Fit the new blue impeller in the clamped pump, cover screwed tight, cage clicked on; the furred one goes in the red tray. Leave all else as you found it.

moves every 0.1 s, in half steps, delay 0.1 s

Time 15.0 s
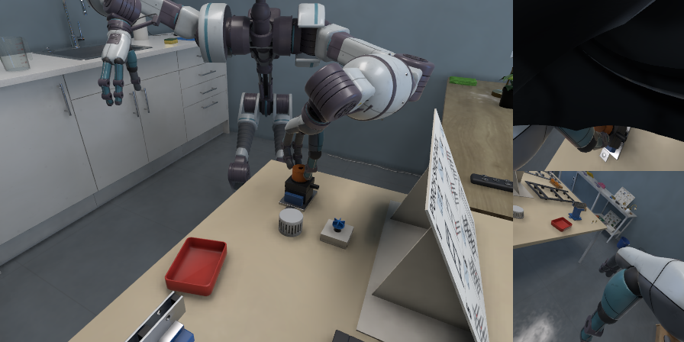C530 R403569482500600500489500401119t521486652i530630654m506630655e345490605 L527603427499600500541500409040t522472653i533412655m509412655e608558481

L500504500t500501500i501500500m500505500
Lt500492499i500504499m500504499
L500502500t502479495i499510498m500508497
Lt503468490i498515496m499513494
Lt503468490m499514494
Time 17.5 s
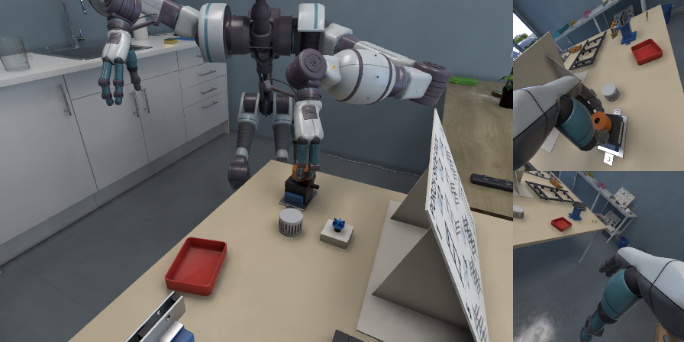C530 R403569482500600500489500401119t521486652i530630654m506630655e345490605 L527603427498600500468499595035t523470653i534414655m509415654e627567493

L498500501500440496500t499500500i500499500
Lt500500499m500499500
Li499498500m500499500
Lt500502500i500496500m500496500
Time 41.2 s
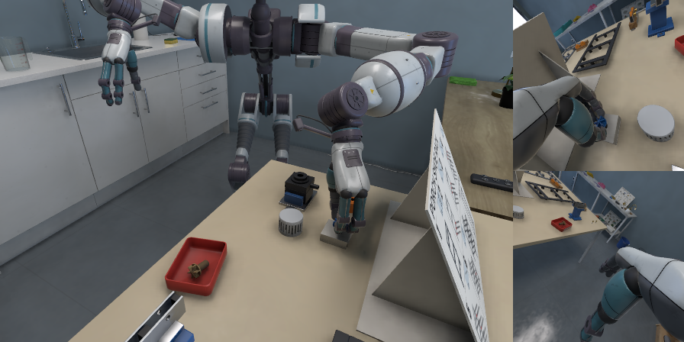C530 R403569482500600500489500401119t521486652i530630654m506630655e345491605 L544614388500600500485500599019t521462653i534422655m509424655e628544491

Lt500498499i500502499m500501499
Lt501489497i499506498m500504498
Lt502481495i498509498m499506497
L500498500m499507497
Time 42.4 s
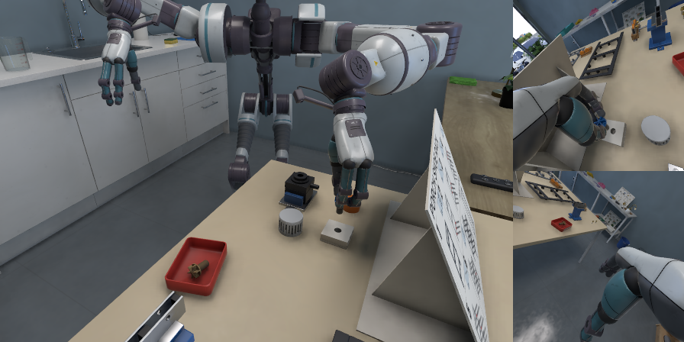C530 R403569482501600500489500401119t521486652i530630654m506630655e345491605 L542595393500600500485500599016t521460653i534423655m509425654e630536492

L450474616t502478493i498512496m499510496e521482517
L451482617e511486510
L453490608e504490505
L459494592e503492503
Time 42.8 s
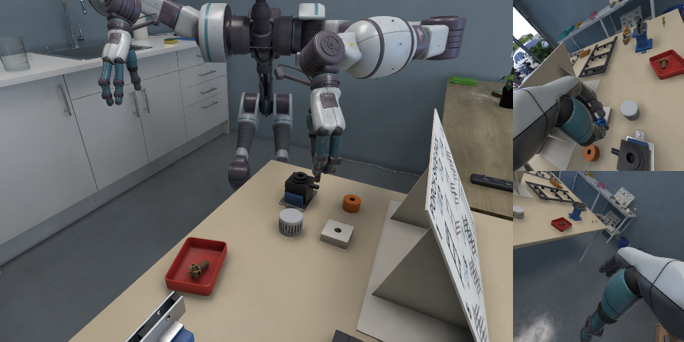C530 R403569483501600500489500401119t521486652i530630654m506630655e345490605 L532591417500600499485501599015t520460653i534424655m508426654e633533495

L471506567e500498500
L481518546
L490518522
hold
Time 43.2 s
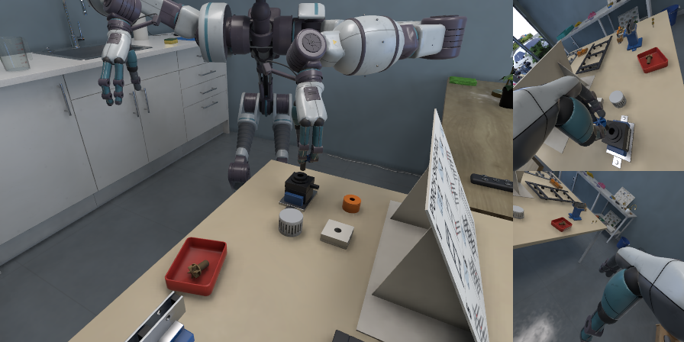C530 R403569482500600500489500401119t521486652i530630654m506630655e345490605 L527593427500600499485501599015t520460653i534424655m508426654e633533495

L500500500
hold
Lt504478493
hold
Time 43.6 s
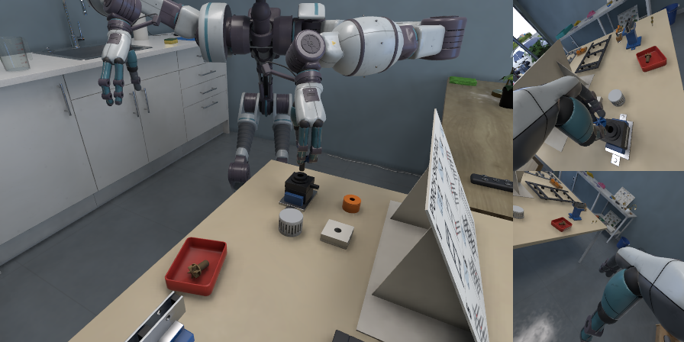C530 R403569482500600500489500401119t521486652i530630654m506630655e345490605 L527593427500600500485500599015t520460653i534424655m508426654e633533495

L498502501
L496506502
L495508502
L496510502
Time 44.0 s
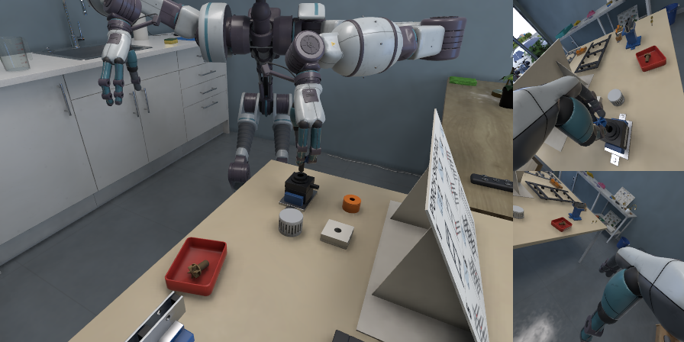C530 R403569482500600500489500401119t521486652i530630654m506630655e345490605 L527594428500600500485500599015t521460653i534424655m508426654e632533495

L498510501
L498512501
L500512500
L500512500
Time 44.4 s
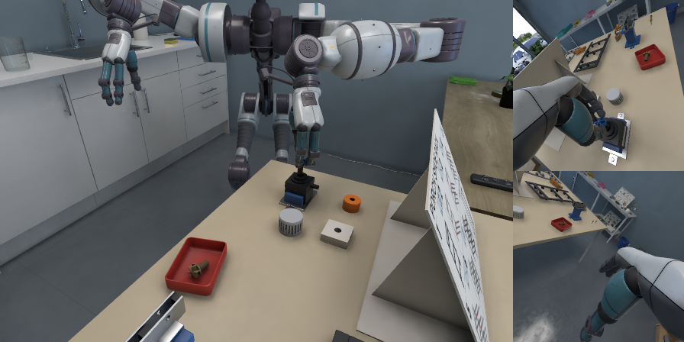C530 R403569482500600500489500401119t521486652i530630654m506630655e345490605 L526596428500600500485500599015t521460653i534424655m508426654e632535494

L500512500
L500512500
L500512500
L500510500
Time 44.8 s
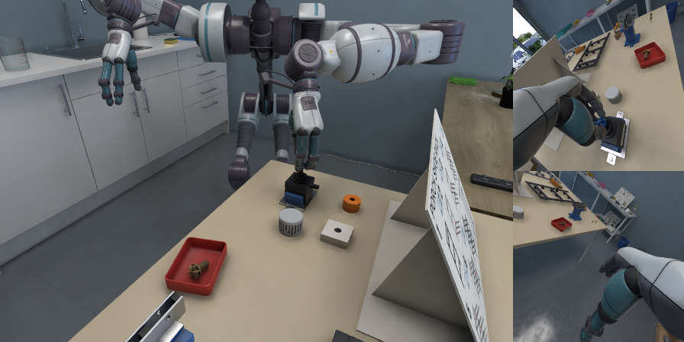C530 R403569482500600500489500401119t521486652i530630654m506630655e345490605 L527598428500600500485500599015t521460653i534424655m508426654e632536494

L500510500
L500510500
L500510500
L500510500e500496500
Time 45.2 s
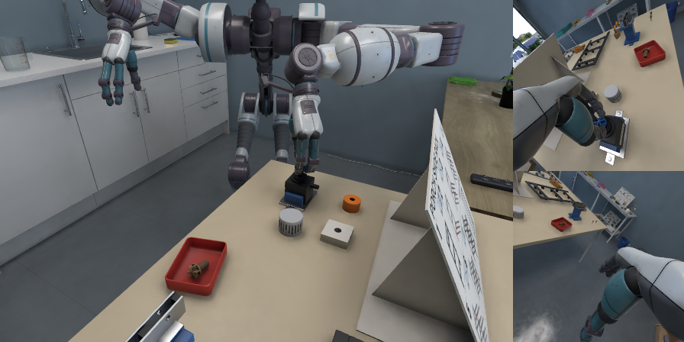C530 R403569482500600500489500401119t521486652i530630654m506630655e345490605 L527600428500600500485500599015t521460653i534424655m508426654e632537494

L498512501
L498510501
L500512500
L500512500
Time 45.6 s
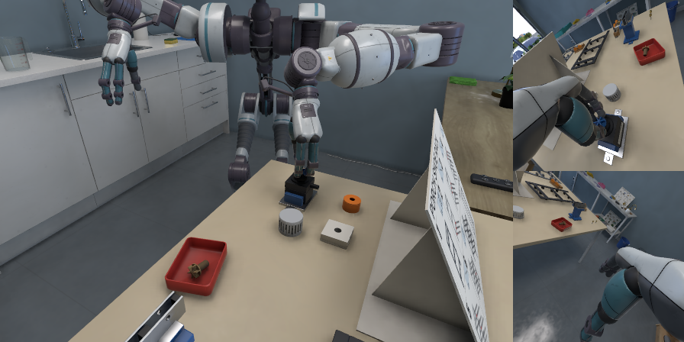C530 R403569482500600500489500401119t521486652i530630654m506630655e345490605 L527603428500600500485500599015t520460653i534424655m508426654e632537494

L500510500
Lt505478493i497513496
hold
hold
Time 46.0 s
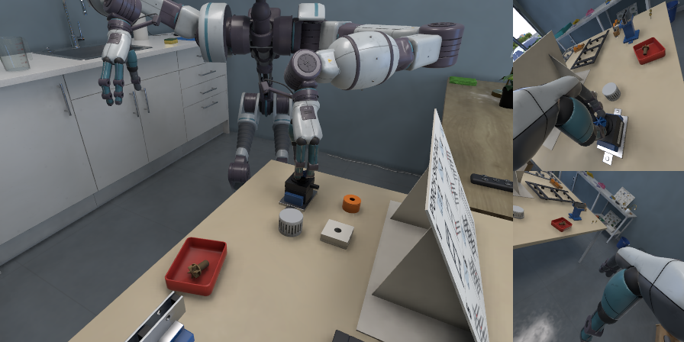C530 R403569482500600500489500401119t521486652i530630654m506630655e345490605 L527604428500600500485500599015t521460653i534423655m508426654e632538494

Lt502489497i499507498m500504498
L498500501t499500500i501500500m500500501
Lm500499500
L500498500t500500499i500499500m500499500
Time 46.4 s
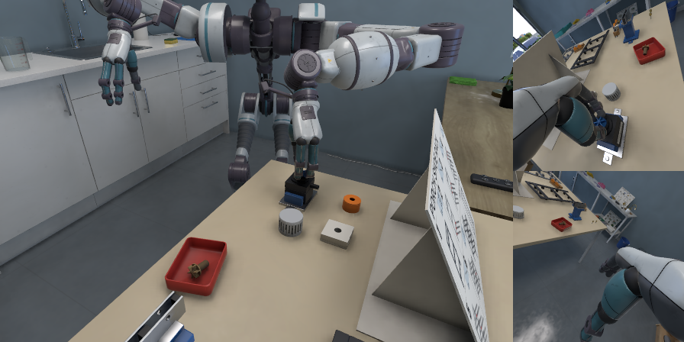C530 R403569482500600500489500401119t521486652i530630654m506630655e345490605 L526603428500600500485500599018t520462653i534422655m508425654e632538494

L500488500t500500499m500499500
L500474500t500501500i499499500m500499500
L506462499500494500500t500504500i500495499m500495500
L519462498500488500500t501509500i500491499m500489500
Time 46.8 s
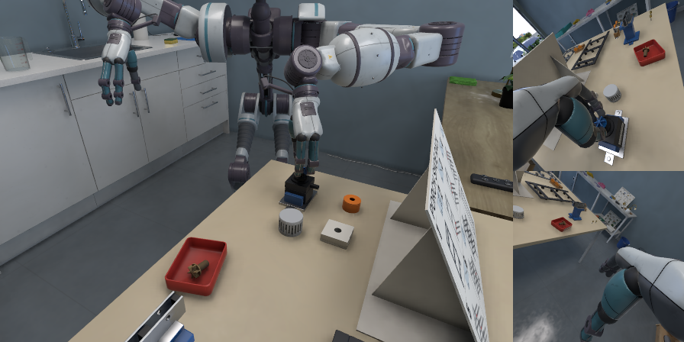C530 R403569482500600500489500401119t521486652i530630654m506630655e345490605 L527599428500600500484500599022t520464653i534420655m508423654e632536494

L545478493500478500500t501510500i500489500m501487500e514488511
L573502488502472499500t501511500i500489500m501488500e527498521
L593520483502468499500t500508500m501492500e534506529
L596524480500468500500m500496500e535510530
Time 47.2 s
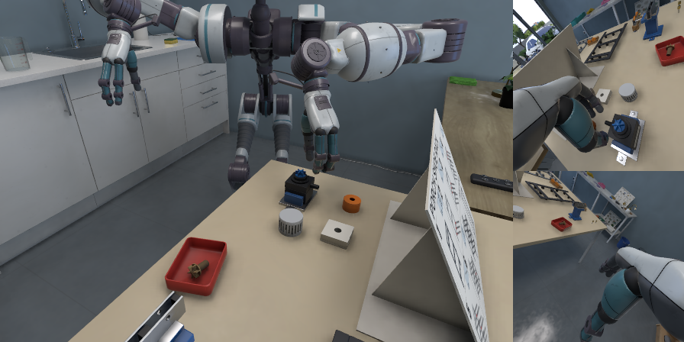C530 R403569482501600500489500401119t521486652i530630654m506630655e345491605 L540598425500600500466500594048t521476653i534407654m509408654e637536499

L589526483500470500500e529510527
L575524487499476498500e528512525
L559516490499486498500e526508524
L543514494e522506521
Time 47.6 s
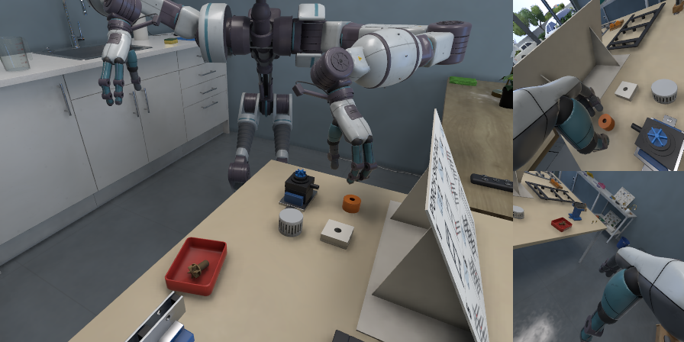C530 R403569482501600500489500401119t521486652i530630654m506630655e345491605 L556603422500600500450500587051t521478653i534406654m509406654e643538504

L524506496
hold
L500500500
hold
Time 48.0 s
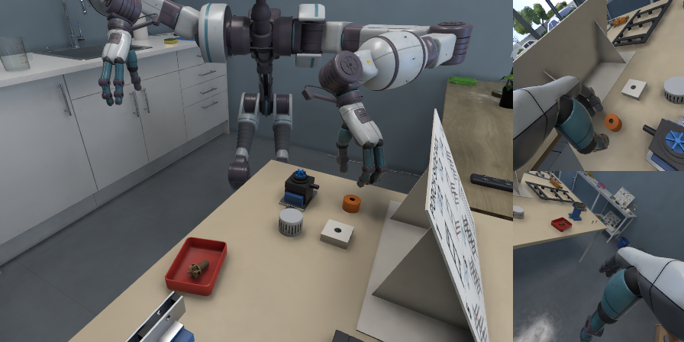C530 R403569482500600500489500401119t521486652i530630654m506630655e345491605 L559604422500600500450500587051t521478653i534406654m509406654e645538506

hold
hold
L501518487t500499500
L501536473t501495500i499501500m500502500
L500554470t500498500i500501500m500501500
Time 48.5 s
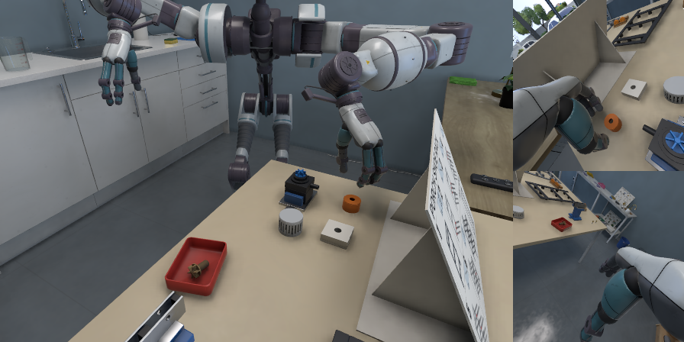C530 R403569483500600500489500401119t521486652i530630654m506630655e346490605 L560606420500600500450500587051t521477653i534406654m509407654e644540505

L500558476t500498500
L499552487t500501500i500501500e492516492
L501540497t500499500m500502500e497510497
L500528500t500496500i500504500m500505500e500508500
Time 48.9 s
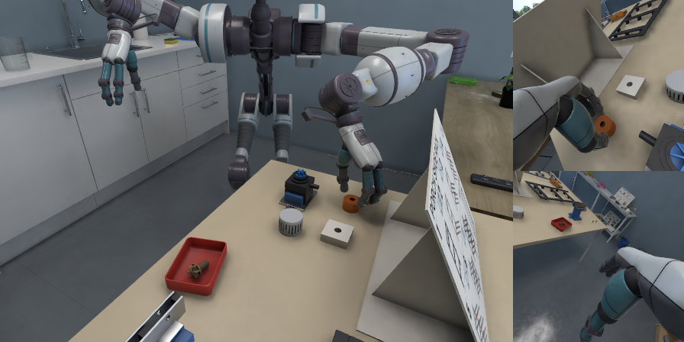C530 R403569482500600500489500401119t521486652i530630654m506630655e346490605 L560617416500600501450500587047t521475653i534407654m509408654e642543503

L500522500
L500514500i500504500m500505500
Lt500497500i500504500m500505500
Lt500502500i500500501m501500500
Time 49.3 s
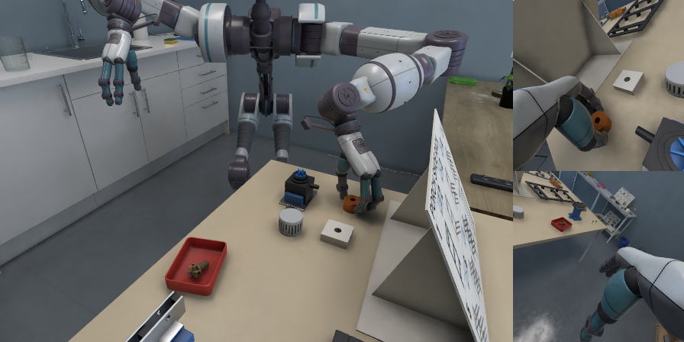C530 R403569482500600500489500401119t521486652i530630654m506630655e345490605 L560621416500600500450500587039t521472653i534411654m509413654e642545503

Lt501490498i499503499m500504498
Lt502477495i499509498m499509497
Lt503468491i498515496m499514495
L500496500m499514495
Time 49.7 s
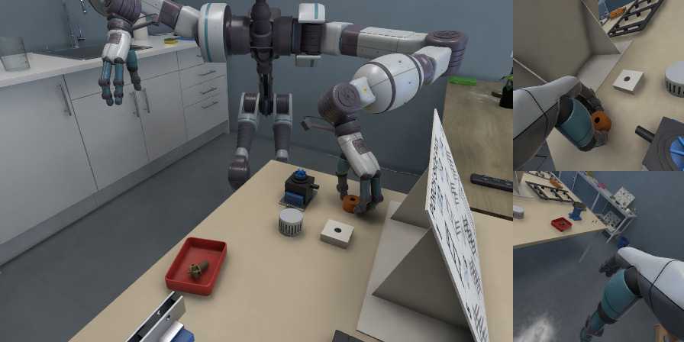C530 R403569482500600500489500401119t521486652i530630654m506630655e345490605 L560621416500600500450500587035t522469653i534412654m509414654e642545503

L498476501500496500500t503470490i498517496m499516494
L493454503500492500500m499516495
L474434509500490500500m500516495e482472484
L449426518500488500500e465466470
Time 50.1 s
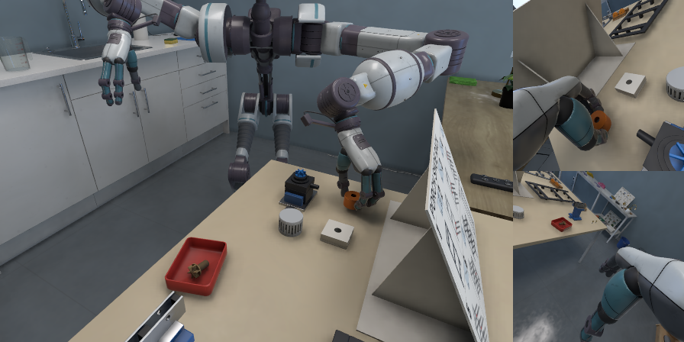C530 R403569482500600500489500401119t521486652i530630654m506630655e345490605 L559614417500600500447500585034t522468653i534413654m508415654e641542502

L426422526500484500500e451466458
L413426531502484499500e436470449
L407432532502484499500e429466448
L409442531502484499500
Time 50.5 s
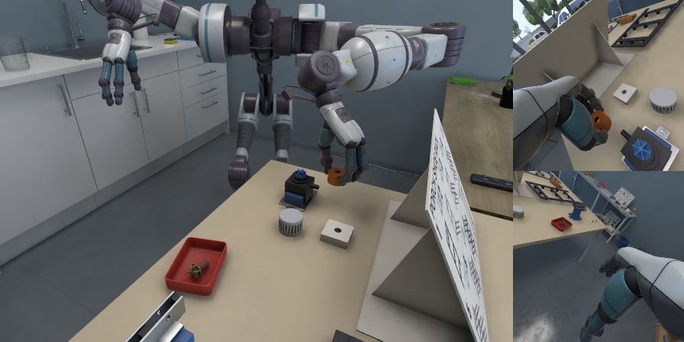C530 R403569482500600500489500401119t521486652i530630654m506630655e346490605 L544599422499600500438500579034t522468653i534413654m509415654e630535492

L419470529502486499500
L432504525502488499500e437488462
L458528514e457476477
L482536504e475484489
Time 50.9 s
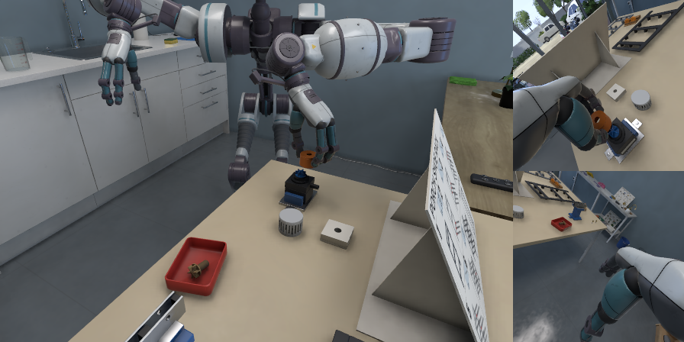C530 R403569482500600500489500401119t521486652i530630654m506630655e346491605 L528595428500600500431500572034t522468653i534413654m509415654e617531485

L496530502e494506496
L501526502500500500500e497512497
L500514500e499510498
L499502498
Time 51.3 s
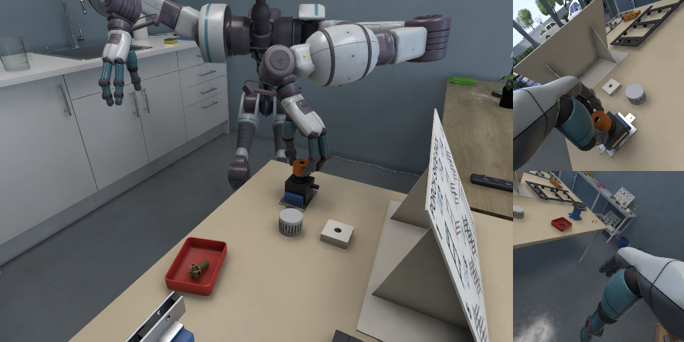C530 R403569482500600500489500401119t521486652i530630654m506630655e346490605 L527601428500600500430500572034t522468653i534413654m509415654e617532484

hold
hold
hold
hold
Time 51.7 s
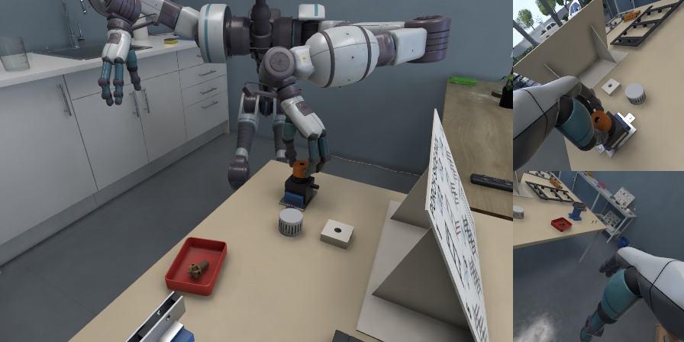C530 R403569482500600500489500401119t521486652i530630654m506630655e346491605 L527601428500600500431500572034t522468653i534413654m509415654e617533484

L497502499
L496504500
L496510500
L500512500500508500500
L502508499500546500500e539494524
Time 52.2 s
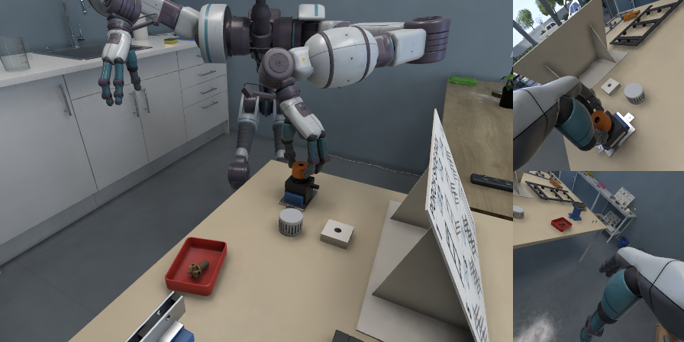C530 R403569482500600500489500401119t521486652i530630654m506630655e346491605 L526602428500600500431500572034t522468653i534413654m509415654e617534484

L502502499500588500500e578494549
L504502500500608500500e596498565
Re500504500 L504502500501610502500
L504502498499602503500e583502566
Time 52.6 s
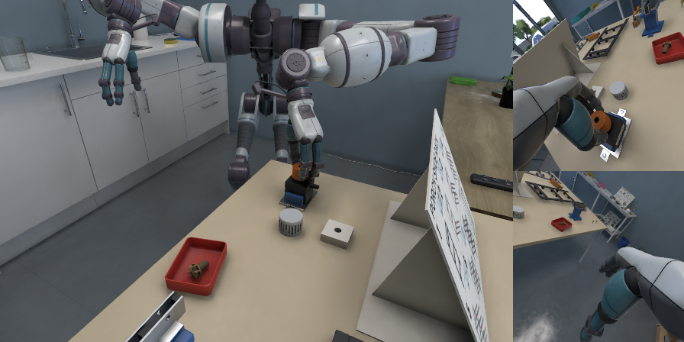C530 R403569483501600500489500401119t521486652i530630654m506630655e345490605 L527603428502600501484500599034t522468653i534413654m509415654e633533495

L502502499500592504500e560494552
L502502499501584502500
L502502499501576502500
L502502499502570504500e519504518
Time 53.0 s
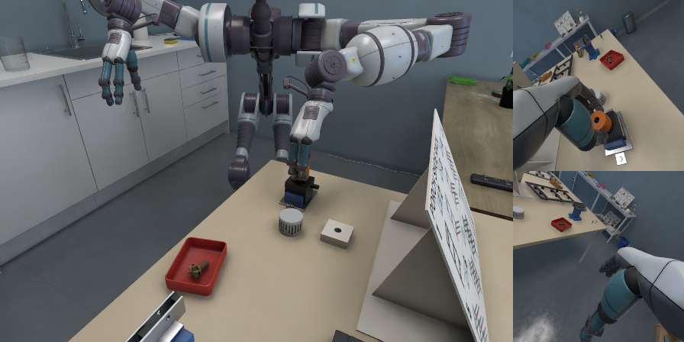C530 R403569482501600500489500401119t521486652i530630654m506630655e345491605 L527603428502600500547499588034t522468653i534413654m509415654e642532503

L504502498502566504500
L504502498501566502500
L501500497501566502500
L501502497503566501500t502470491i498516496m499516494e490540487
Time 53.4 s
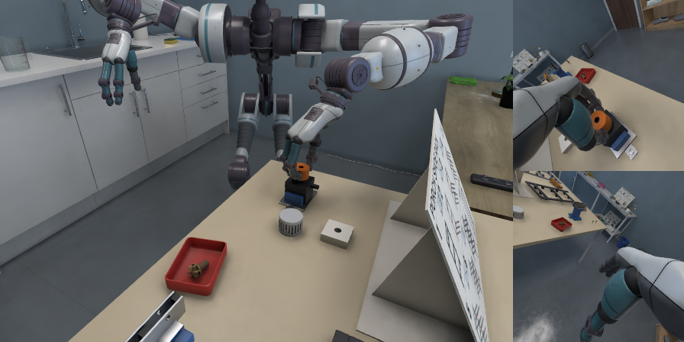C530 R403569482501600500489500401119t521486652i530630654m506630655e345491605 L527603427501600499583500556034t522468653i534413654m509415654e643535504

L501502497502568499500e479568477
L502502499502576499500e467590469
L502502499502584499500e450600461
L501502497502594499500e430578450
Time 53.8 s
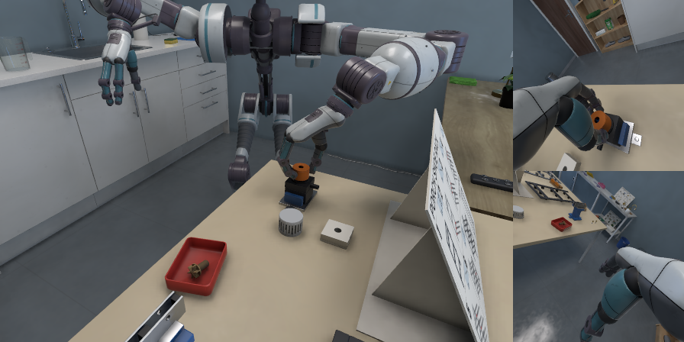C530 R403569482500600500489500401119t521486652i530630654m506630655e345490605 L527603427500600499600500507034t521468653i534413654m508415654e637551498

L499502498501602497500
L499504498501608497500t501485496i499508498m500508497
L499504498503612497500t500501500i500501500m500501500e395498435
L500502500502590495500i500499500m500499500
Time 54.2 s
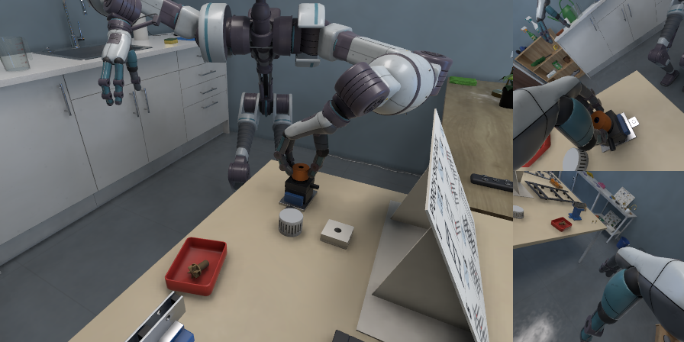C530 R403569482500600500489500401119t521486652i530630654m506630655e346490605 L527603427498600499579501438035t521469653i534412654m508414654e618557486

L500502500502548495500t500501500
Li500499500m500499500
Lt500501500i500499500m500499500
Lt500505500i500495500m500496500
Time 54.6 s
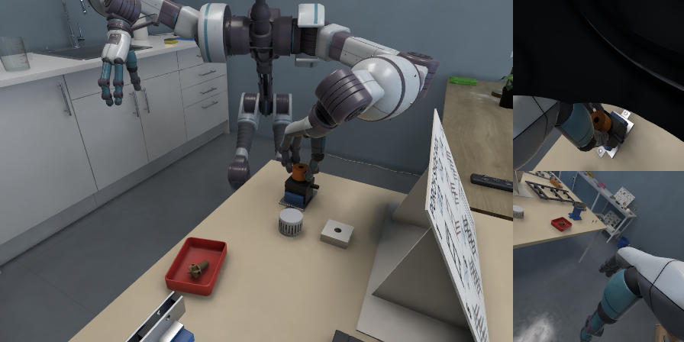C530 R403569482500600500489500401119t521486652i530630654m506630655e346490605 L527603427499600500556501417039t521471653i534411655m508412655e612556482

L500500500t500507500m501495500
Lt500505500i500497500m501495500
L500500500500494500500t500502500i500501500m501498500
L500500500500458500500m500501500
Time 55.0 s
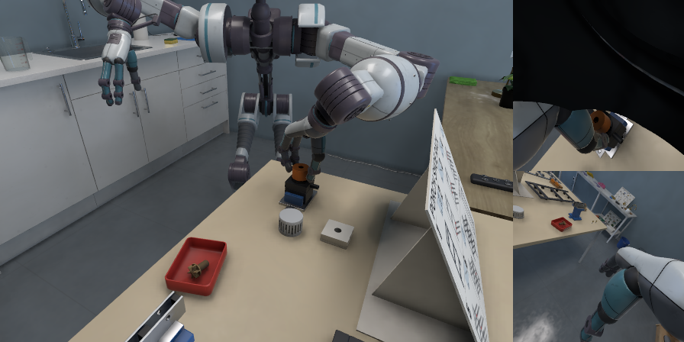C530 R403569482500600500489500401119t521486652i530630654m506630655e345490605 L527603427500600500556500417050t521477653i534406655m509407655e612556483

L503500501498416501500t500499500i500502500e578502542
L503500501498394501500m500501500
L503496501499390503500e599494566
L501496502498396505500e588476562
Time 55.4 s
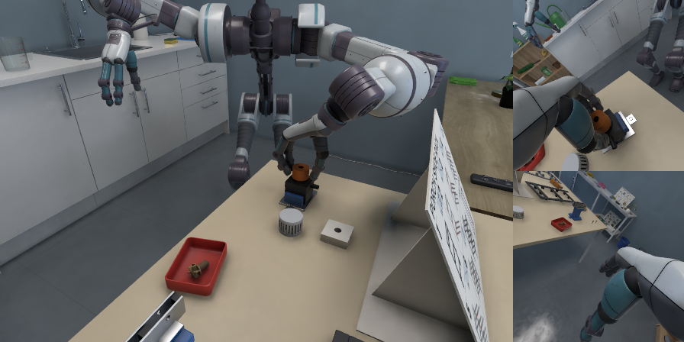C530 R403569482501600500489500401119t521486652i530630654m506630655e345491605 L527604427502600501593498462047t521476653i534408655m509408655e629556493

L501496502497406503500
L499498503497414503500e561474550
L499500503498422505500
L500498500497426503500
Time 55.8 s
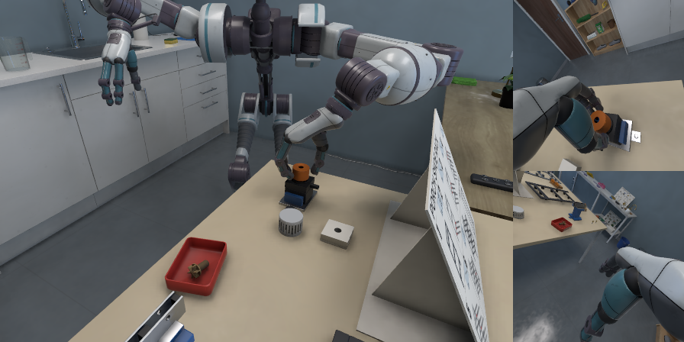C530 R403569482501600500489500401119t521486652i530630654m506630655e345490605 L527604427502600501596498528047t521476653i534408655m509408655e641550502

L498498501497428503500
L498496501496428502500e512502512
L499498503498426501500
L498500501498422501500
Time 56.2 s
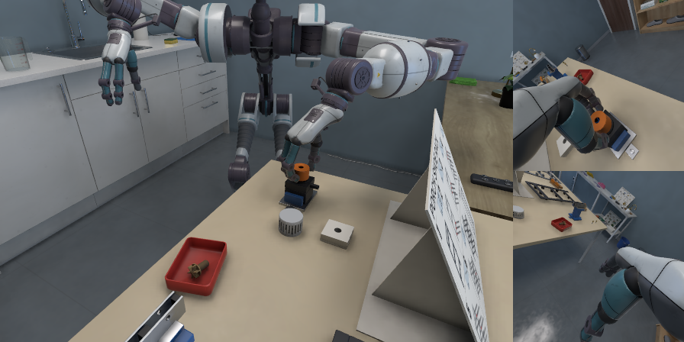C530 R403569482501600500489500401119t521486652i530630654m506630655e345490605 L527603427500600501569499572047t521476653i534408655m509408655e644550505

L498500501498418501500
L496500502497412499500
L496498500499404498500e446504452
L496498500499394498500
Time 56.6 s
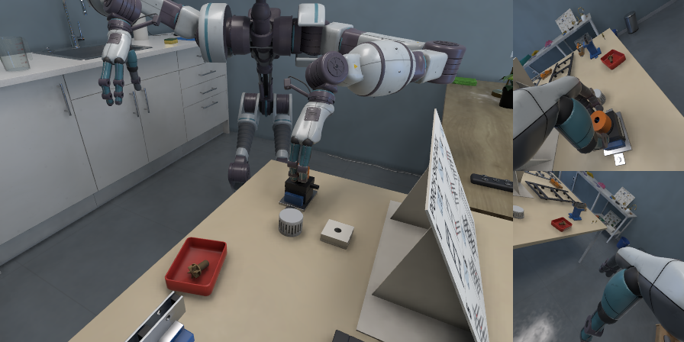C530 R403569482500600500489500401119t521486652i530630654m506630655e346490605 L527604427499600501516499599047t521476653i534408655m509408655e637552499

L497498499498388496500t500498500i500503500m500503500e405502428
L498500501498386496500t500496500i500505500m500505500
L497498499499406494500i500505500m500505500
L496498502500448496500t500501500i500505500m500505500
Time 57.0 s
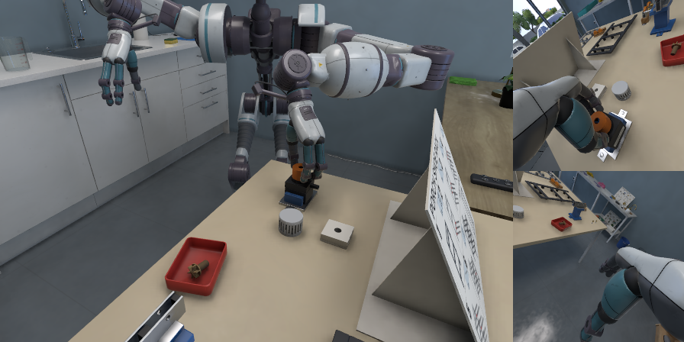C530 R403569482500600500489500401119t521486652i530630654m506630655e346490605 L527603427498600500441499581041t521474653i534412655m509412655e619555486

L498498501500484496500i500505500m500505500
Lt501497500i499502500m500502499
Lt502484497i499507498m499507497
L498500501499520498500t503472493i498512496m499512495e517488508
